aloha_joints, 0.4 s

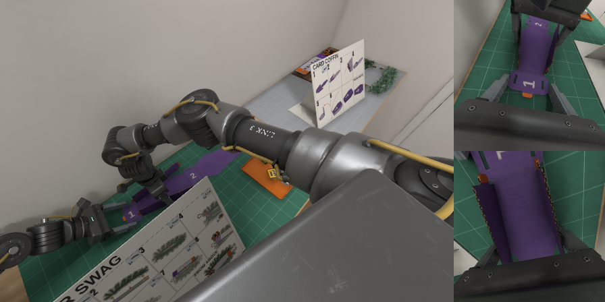R joints 77 -9 -110 57 -75 -6 -120, 533 -20 877, 2 -14 -99, 99 14 0, 100. L joints 53 40 -88 86 -27 14 -137, 515 116 878, 11 -80 -59, -99 -13 0, 81. Torso joints 858. Base. Head -31 51. Camera 115 -40 1548, 54 -33 -78, -52 -85 0
[0.930, 0.693, -1.527, 1.494, -0.476, 0.245, -2.391, 0.74, 1.338, -0.157, -1.918, 0.994, -1.311, -0.099, -2.087, 0.91, 0.858, 0.000, 0.000, 0.000, -0.550, 0.891]

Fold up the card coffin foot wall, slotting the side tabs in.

[0.949, 0.705, -1.513, 1.546, -0.491, 0.214, -2.355, 0.70, 1.337, -0.157, -1.918, 0.992, -1.310, -0.097, -2.089, 0.89, 0.858, 0.000, 0.000, 0.000, -0.549, 0.891]
